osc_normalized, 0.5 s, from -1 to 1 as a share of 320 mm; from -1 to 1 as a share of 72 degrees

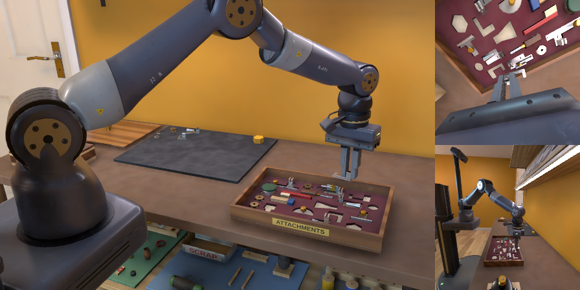R 539 -402 70, 0 1 -100, 22 98 1, 11. Base. Camera -373 -537 515, 82 43 -38, 44 -89 -6

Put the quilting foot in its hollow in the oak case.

[-0.049, -0.124, -0.024, -0.001, 0.002, 0.147, 0.88, 0.000, 0.000, 0.000]
